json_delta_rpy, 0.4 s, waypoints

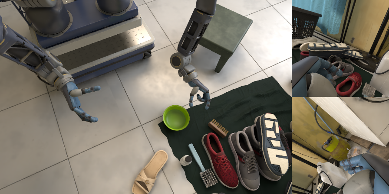R 638 -94 439, 57 82 5, 77 -51 -37, 81, tips 13 -10 103, 18 89 104, 3 90 105, -11 90 102. L 734 289 225, 75 -51 -42, -57 -82 -1, 34, tips 12 -7 105, 12 -72 106, 5 -37 62, -8 -34 55. Camera 912 -46 1015, -36 17 -92, 42 91 0

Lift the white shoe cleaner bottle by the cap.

{"right": {"position": {"x": 0.1, "y": 0.1, "z": -0.1}, "rotation": {"roll": 0.0, "pitch": -0.1, "yaw": 0.0}}, "left": {"position": {"x": 97.1, "y": -56.4, "z": -58.8}, "rotation": {"roll": 4.9, "pitch": 8.3, "yaw": -6.8}, "thumb": {"thumb_x": 0.0, "thumb_y": 0.3, "thumb_z": 0.0}, "index": {"index_x": 0.0, "index_y": -0.2, "index_z": 0.0}, "middle": {"middle_x": 0.0, "middle_y": 0.0, "middle_z": 0.1}, "ring": {"ring_x": 0.0, "ring_y": 0.0, "ring_z": 0.1}}}
